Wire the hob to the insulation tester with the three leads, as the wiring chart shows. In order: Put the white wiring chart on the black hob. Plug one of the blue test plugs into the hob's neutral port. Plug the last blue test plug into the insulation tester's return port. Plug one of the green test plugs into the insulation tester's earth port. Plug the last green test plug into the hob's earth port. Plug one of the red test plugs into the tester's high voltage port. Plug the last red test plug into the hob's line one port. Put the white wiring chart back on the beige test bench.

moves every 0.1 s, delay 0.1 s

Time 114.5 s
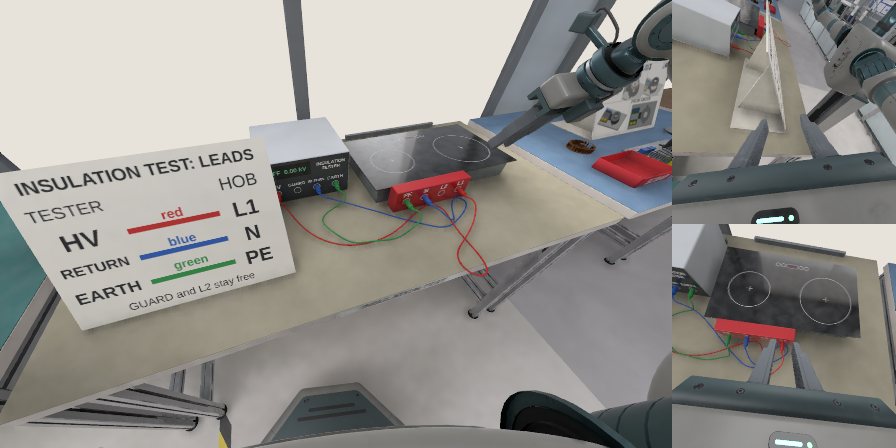C547 R594562374484585550595500531030e653548285 L349567302584553494526450418060e330544231

hold
hold
hold
hold
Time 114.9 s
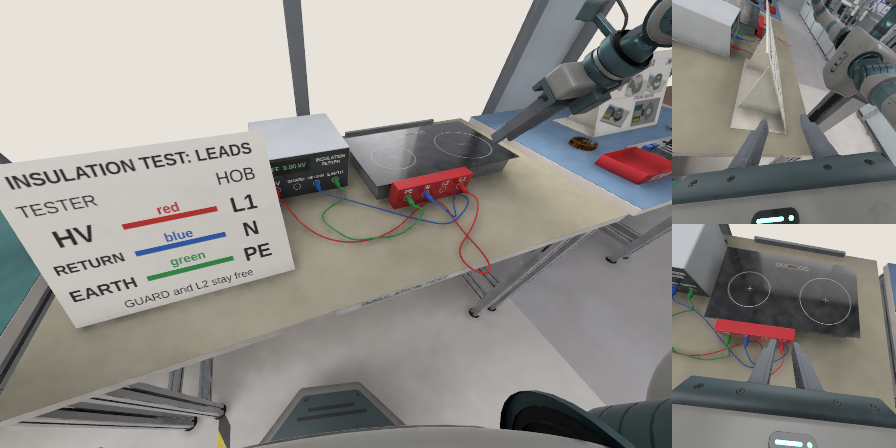C547 R594559374484585550595500531030e652547286 L349564302584553495527450418060e331539231

hold
hold
hold
hold
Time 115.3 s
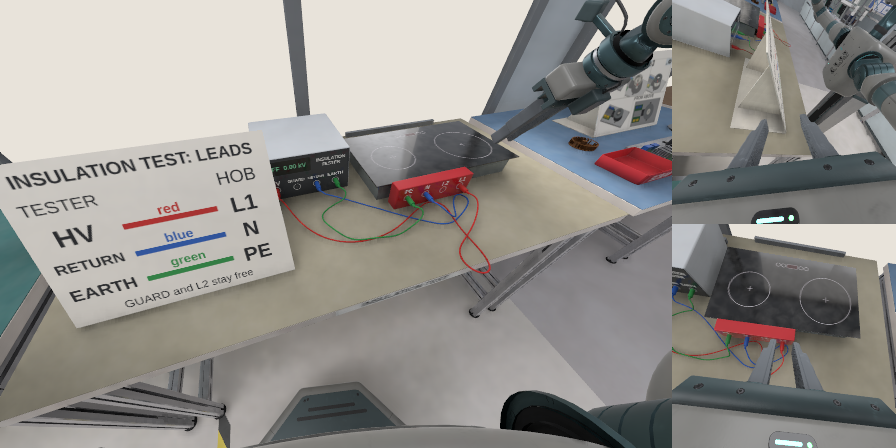C547 R594559374484585550595500531030e653547286 L349564302584553495527450418060e331539231

hold
hold
hold
hold
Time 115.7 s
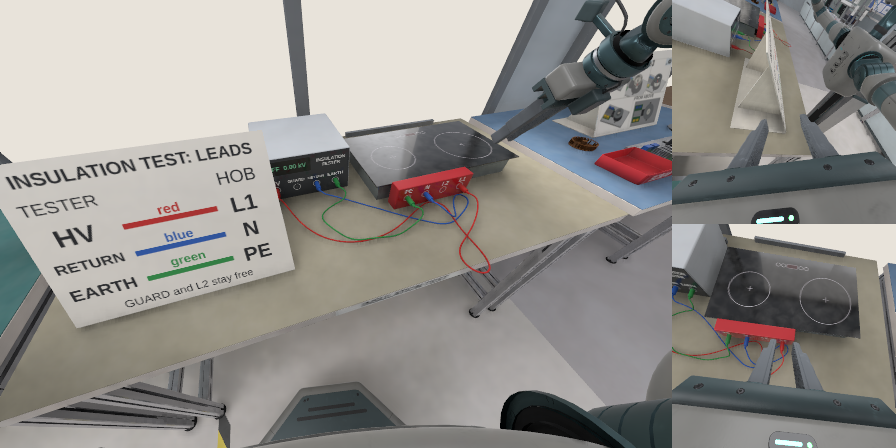C547 R594559374484585550595500531030e653547286 L349564302584553495527450418060e331539231

done
